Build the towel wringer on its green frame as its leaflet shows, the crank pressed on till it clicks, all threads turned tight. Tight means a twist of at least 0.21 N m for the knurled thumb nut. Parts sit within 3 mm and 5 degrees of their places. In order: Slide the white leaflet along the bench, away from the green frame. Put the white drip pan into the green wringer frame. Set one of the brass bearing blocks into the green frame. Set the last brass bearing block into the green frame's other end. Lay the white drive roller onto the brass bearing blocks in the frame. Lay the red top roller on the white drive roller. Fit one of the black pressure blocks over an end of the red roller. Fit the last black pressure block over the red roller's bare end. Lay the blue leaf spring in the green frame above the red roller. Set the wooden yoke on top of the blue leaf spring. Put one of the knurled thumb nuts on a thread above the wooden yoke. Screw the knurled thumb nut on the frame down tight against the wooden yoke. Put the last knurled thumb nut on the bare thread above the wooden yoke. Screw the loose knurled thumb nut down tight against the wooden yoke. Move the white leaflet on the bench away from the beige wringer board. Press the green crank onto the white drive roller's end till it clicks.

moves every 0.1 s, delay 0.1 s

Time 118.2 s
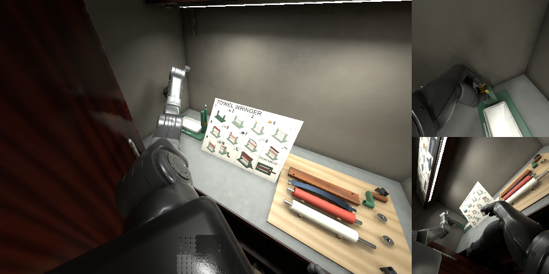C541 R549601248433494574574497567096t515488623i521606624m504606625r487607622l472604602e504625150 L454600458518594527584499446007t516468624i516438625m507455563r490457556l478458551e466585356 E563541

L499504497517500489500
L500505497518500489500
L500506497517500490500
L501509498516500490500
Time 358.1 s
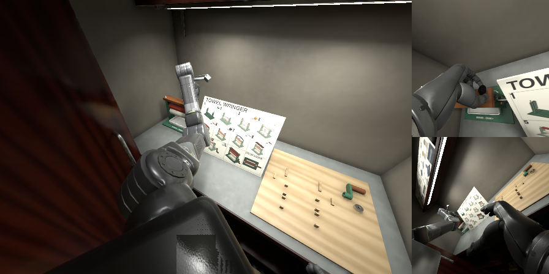C541 R549601248433494574574497567096t515488623i521606624m504606625r487607622l472604602e504624150 L488594439500600500468500405013t517473624i516435625m506455563r490458557l478458551e490588355 E563541

L501499500500533500500t498485496i502512496
L501498500500526500500t498484495i502514495m500500499
L501499500500514499500t498483495i502515495
hold
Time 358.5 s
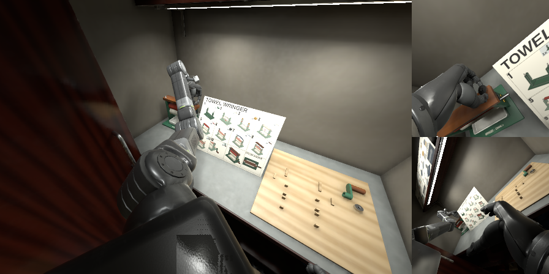C541 R549601248433494574574497567096t515488623i521606624m504606625r487607622l472604602e504624150 L488595439500600500434501425012t517472624i515435625m506455563r490457556l478458551e485583358 E563541

hold
L501498500500508500500
L501499500500517501500
L501499500501522501500
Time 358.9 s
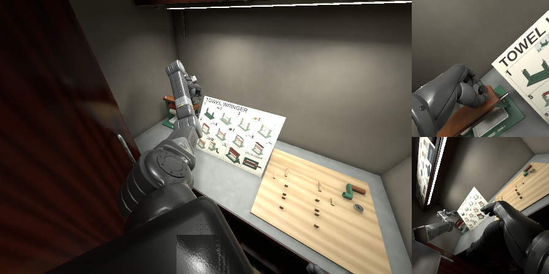C541 R549601248433494574574497567096t515488623i521606624m504606625r487607622l472604602e504624150 L488594439501600500428501430011t517472624i515435625m506455562r490457556l478458551e483581359 E563541

L501498500501521500500
L501499499500514500500
Lt496483495i503515496r500500499
L501499499500501500500
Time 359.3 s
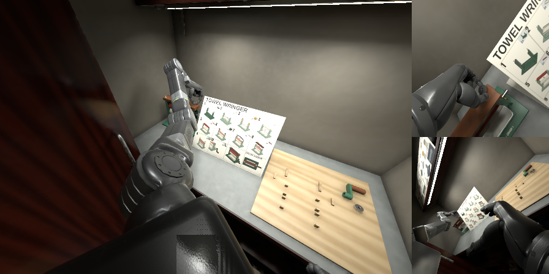C541 R549601248433494574574497567096t515488623i521606624m504606625r487607622l472604602e504624150 L488595439501600500414501449011t518471624i515435625m506455562r490457556l478458551e480576361 E563541

hold
Lt495485495i503516495
Lt497492498i501508498
Lt501500500i499500500
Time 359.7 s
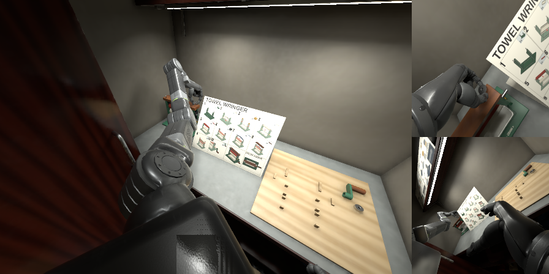C541 R549601248433494574574497567096t515488623i521606624m504606625r487607622l472604602e504624150 L487594439501600500414501449011t517471624i516435625m506455562r490457556l478458551e479576361 E563541

Lt500501500i499499500
Lt500502500i500499500
Lt500502500i501498500
Lt500503500i501498500
Lt500503500i500497500
Lt499503500m500501505r500501502l500500502
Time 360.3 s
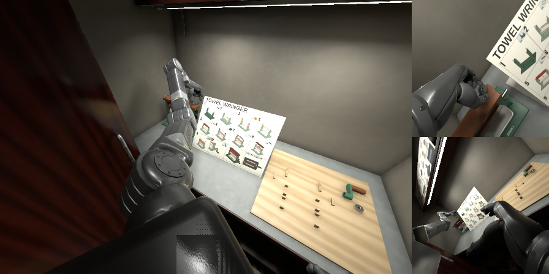C541 R549601248433494574574497567096t515488623i521606624m504606625r487607622l472604602e504624149 L488595439501600500414501449017t518475624i516431625m506455562r490457556l478458551e479576360 E563541

Lt498502500m500502507r500502506l500501503
Lm500501508r500501505l500501503
Lt498501500i500499500m500500506r500501503l501502506
Lm500500502r500502503
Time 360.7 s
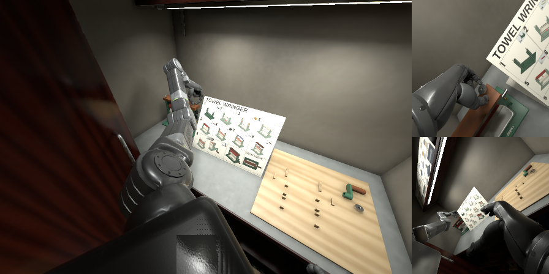C541 R549601248433494574574497567096t515488623i521606624m504606625r487607622l472604602e504624150 L487595439501600500414501449019t516477624i515429625m506457570r490459561l478459554e479576360 E563541

Lm500500502r500502503
Lm500500502r500501503
Ll500500501
Lm500500502r500499502
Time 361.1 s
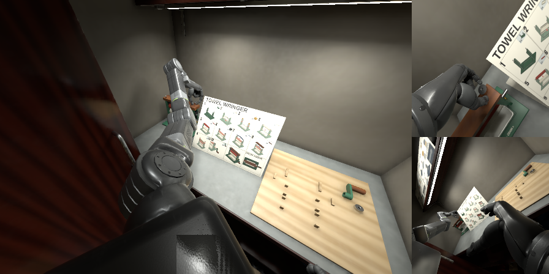C541 R549601248433494574574497567096t515488623i521606624m504606625r487607622l472604602e504624150 L488595439501600500414501449020t515477624i515428625m506457574r490461565l479461559e479576360 E563541

hold
L502498500500496500500
L502498500500478500500
L502499500500459500500e525532489
L502500499500446500500
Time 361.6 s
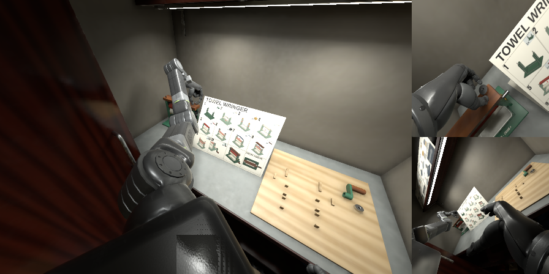C541 R549601248433494574574497567096t515488623i521606624m504606625r487607622l472604602e505624149 L488594439501600500431501428020t515477624i515428625m506457574r490460566l479461559e484582358 E563541

L502499499500447500500
L502498499500464500500
L502498500500485500500
hold
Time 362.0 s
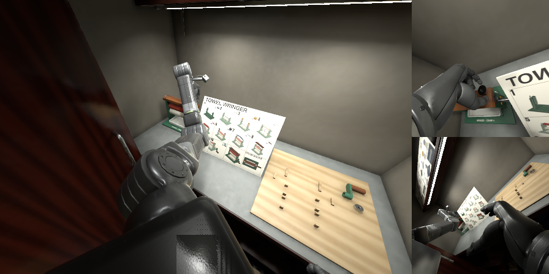C541 R549601248433494574574497567096t515488623i521606624m504606625r487607622l472604602e504624150 L487594439502600501475501403020t515477624i515428625m506457574r490460566l479461559e491590354 E563541

hold
L501499499500500501500
hold
Lt500495500i500505500
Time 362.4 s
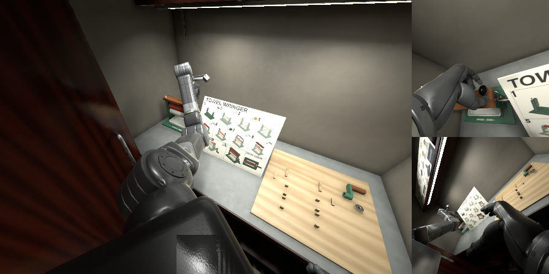C541 R549601248433494574574497567096t515488623i521606624m504606625r487607622l472604602e504624150 L488594439501600501475501403020t515477624i515428625m506457574r490460566l479461559e492590354 E563541

hold
Lt500495500i500505500
L501499500t499500500i500505500
Lt500501500i500505500
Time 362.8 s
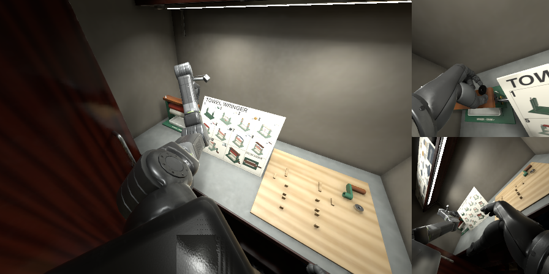C541 R549601248433494574574497567096t515488623i521606624m504606625r487607622l472604602e504624150 L488594439501600501475501403014t515474625i516434626m506457574r490460566l479461559e492590354 E563541

Li500503500
Lt502482495i502515495m500500499r500500499l500500499
Lt503466487i505529487m500500497r500500497l500500497
Lt506455478i508539478l501500497
Lt506457479m500500497r500500497
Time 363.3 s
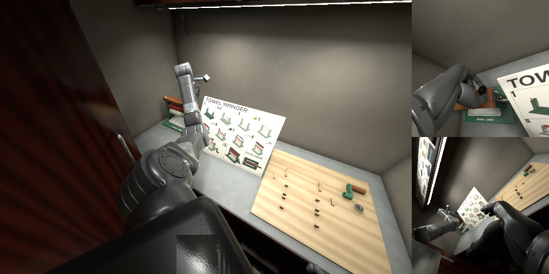C541 R549601248433494574574497567096t515488623i521606624m504606625r487607622l472604602e504624150 L488594439501600501475501403010t515472624i515437625m506457572r490460563l479460557e492590354 E563541

Lt506457479i508539478m500500497r500500497l501499498
Lm500500497l500500498
Lm500500497r500500497l500500498
Lm500500497r500500497l500500498
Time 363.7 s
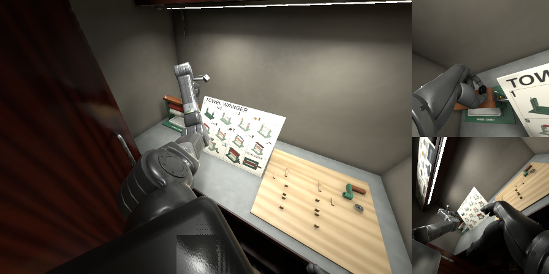C541 R549601248433494574574497567096t515488623i521606624m504606625r487607622l472604602e504624150 L488594439501600501475501403010t515472624i516437625m507457569r490460560l479460555e492590354 E563541

L501499500500504500500
L501499500500512500500m500500497r500499498l500499498
L501499500500519500500
L502499500500522500500
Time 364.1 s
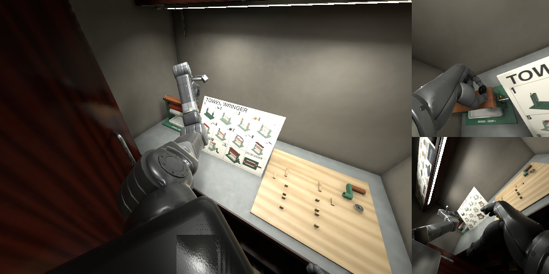C541 R549601248433494574574497567096t515488623i521606624m504606625r487607622l472604602e504624150 L487594439501600501462501408010t517472624i515437625m507457565r491459558l479459552e489588355 E563541

L502499499500520500500m500499498r499499499l500499499
L502499499500515500500
L502498499500512500500
L503499499500511500500t499459479m500499499r500499499
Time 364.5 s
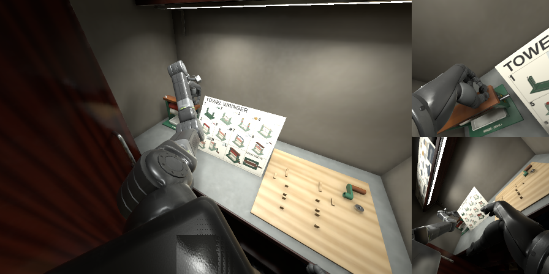C541 R549601248433494574574497567096t515488623i521606624m504606625r487607622l472604602e504624149 L487594439501600500442501419010t521471624i515437625m507456563r490459557l478458551e486585357 E563541

L503499499500510500500
L503499499500510500500
L502499499500510500500
L502499499500511500500
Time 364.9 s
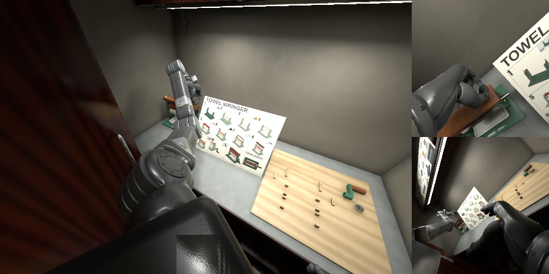C541 R549601248433494574574497567096t515488623i521606624m504606625r487607622l472604602e505624149 L488594439501600500432501427010t521471624i515436625m507455563r490458556l478458551e484582358 E563541

L503499499500509500500t497459480i508540477r500499499
hold
hold
hold
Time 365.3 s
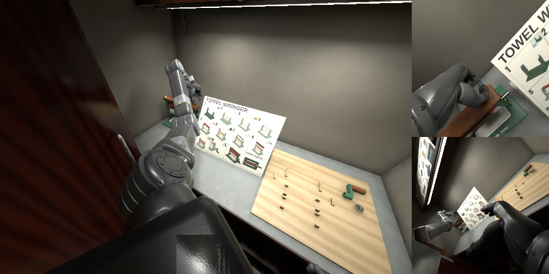C541 R549601248433494574574497567096t515488623i521606624m504606625r487607622l472604602e505624149 L488594439501600500426501433010t520471624i515436625m507455563r490457556l478458551e483581359 E563541

L502499499500503500500
L502499499500506500500t496459479
L502499499500507500500
L503499499500507500500
L503499499500507500500t495460479i508541476
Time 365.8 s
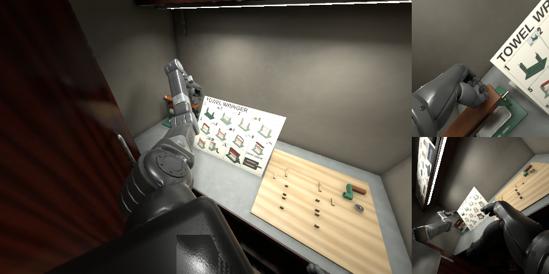C541 R549601248433494574574497567096t515488623i521606624m504606625r487607622l472604602e505624149 L487594439501600500422501438010t520470624i515436625m507455563r490457556l478458551e481579359 E563541

L502499499500507500500
L502499499500505500500
hold
hold
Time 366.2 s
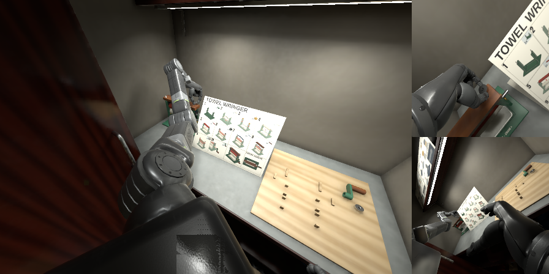C541 R549601248433494574574497567096t515488623i521606624m504606625r487607622l472604602e505624150 L488594439501600500418501443010t519470624i515436625m507455563r490457556l478458551e480577360 E563541

L502499499500503500500
L502499499500506500500t495460480
L502499499500508500500
L502499499500508501500
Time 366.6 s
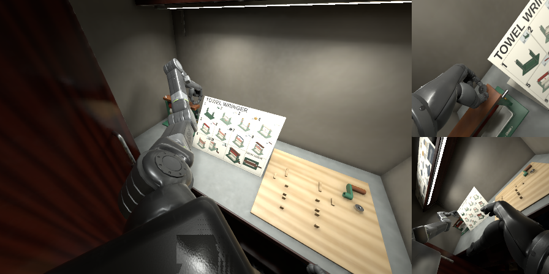C541 R549601248433494574574497567096t515488623i521606624m504606625r487607622l472604602e505624150 L488594439501600500415501447010t519470624i515436625m507455563r490457556l478458551e479576361 E563541

hold
Lt494460480i508542475
hold
hold
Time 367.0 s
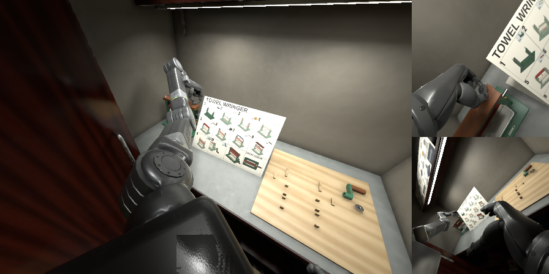C541 R549601248433494574574497567096t515488623i521606624m504606625r487607622l472604602e504624150 L488594439501600500413501451010t519470624i515436625m507455563r490457556l478458551e479575361 E563541

hold
Lt498470488i506534484
Lt497489497i502512497
Lt500501500i500499500
Li500498500
Lt499501500i500498500
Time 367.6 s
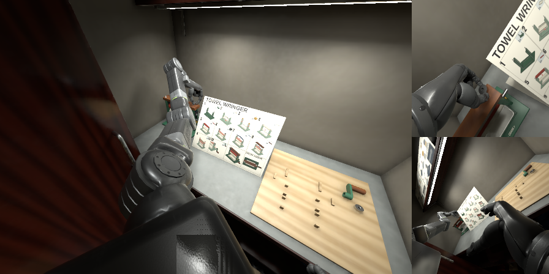C541 R549601248433494574574497567096t515488623i521606624m504606625r487607622l472604602e504624150 L488594439501600500413501451013t520472624i515434625m507455563r490457556l478458551e479574361 E563541

Lt499501500i500498500
Lt498506500i500495500m500501502r500501501l500501501
Lt497510500i500491500m500501505r500501502l500500503
Lt497508500i500494500m500501506r500501505l501502505
Lt497504500m500500506r500501504l500501503
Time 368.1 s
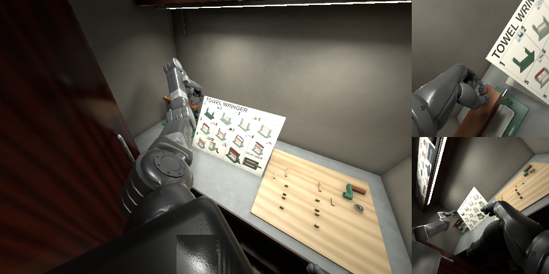C541 R549601248433494574574497567096t515488623i521606624m504606625r487607622l472604602e504624149 L488595439501600500412501452023t517480624i515427625m507456566r490458557l478459553e479574361 E563541

L502496499t498500500m499500506r500501507
L502484499m499500505l501501503
L501472499r500501505
L501467499m500500502r500500502l501501503
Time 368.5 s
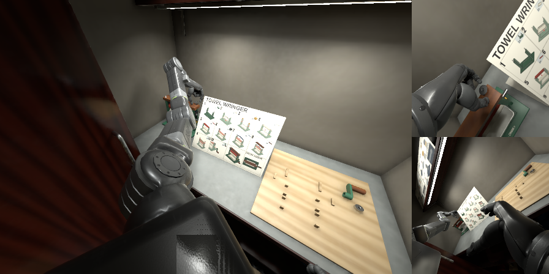C541 R549601248433494574574497567096t515488623i521606624m504606625r487607622l472604602e504624149 L488591439500600500412501452026t515481624i515425625m506456573r490459565l479461557e478571362 E563541

L501472499l500500502
L501483499
hold
hold
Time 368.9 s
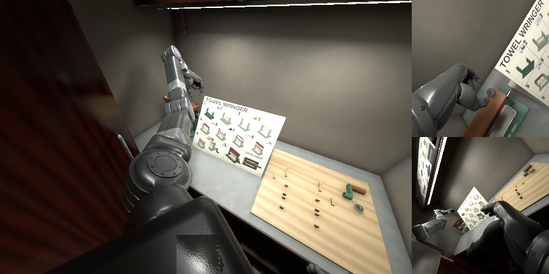C541 R549601248433494574574497567096t515488623i521606624m504606625r487607622l472604602e504624150 L487582439500600500412500452025t515481624i515425625m506456574r490459566l479461559e478566363 E563541

L502499500
hold
hold
hold
L503489496505500497500t500501500
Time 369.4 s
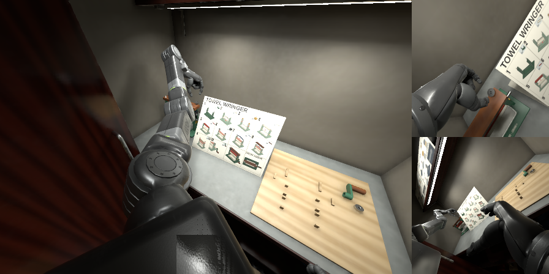C541 R549601248433494574574497567096t515488623i521606624m504606625r487607622l472604602e504624149 L487582439501600500412501452025t515481624i515425625m506456574r490459566l479461560e478566363 E563541

L505480492510501494500e512514498
L511472485514501491500e518522496
L518471479514501491500e522524494
L530475472512500493500e528526492
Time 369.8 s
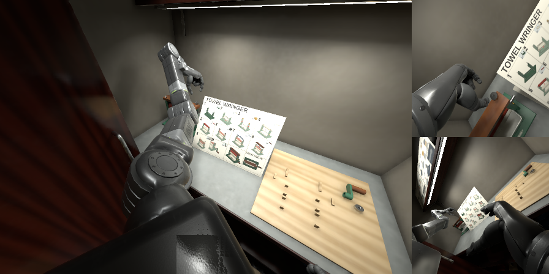C541 R549601248433494574574497567096t515488623i521606624m504606625r487607622l472604602e504624149 L490574436510598514413515454026t515482624i515425625m506456574r490459566l479461560e484574361 E563541

L541483468508501495500e536524489
L548491466504501497500e539522487
L551496466502501498500
L552499467
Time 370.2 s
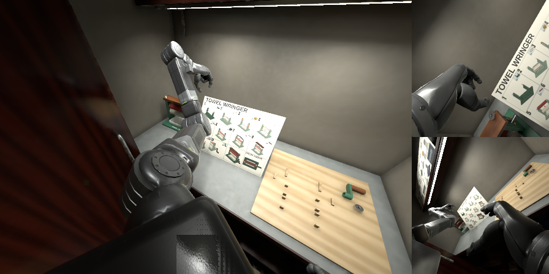C541 R549601248433494574574497567096t515488623i521606624m504606625r487607622l472604602e504625150 L505568424516595525414526456026t515482624i515425625m506456574r490459566l479461560e499583356 E563541

L552500467e524520484
L551500467e520520484
L550501467e521518483
L551500467
